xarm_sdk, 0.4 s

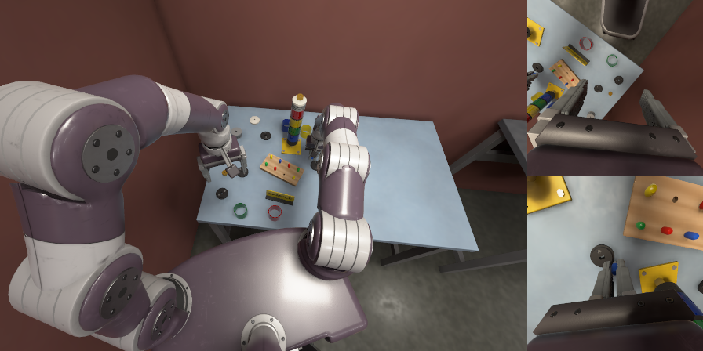R 506 -424 81, 0 1 -100, 46 89 0, 12. L 351 -16 398, 0 0 -100, 0 100 0, 94. Base. Camera 6 -22 950, 47 -15 -87, -30 -95 0
right.set_servo_cartesian([505.9, -423.8, 81.1, 179.7, -0.3, 152.8])
right.set_gripper_position(105)
left.set_servo_cartesian([350.8, -16.3, 398.1, -180.0, 0.0, 180.0])
left.set_gripper_position(850)
base.move(0.0, 0.0, 0.0)

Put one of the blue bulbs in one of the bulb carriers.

right.set_servo_cartesian([508.2, -453.7, 63.2, 180.2, 0.3, 149.1])
right.set_gripper_position(0)
left.set_servo_cartesian([350.7, -16.1, 398.0, -179.9, 0.0, 180.0])
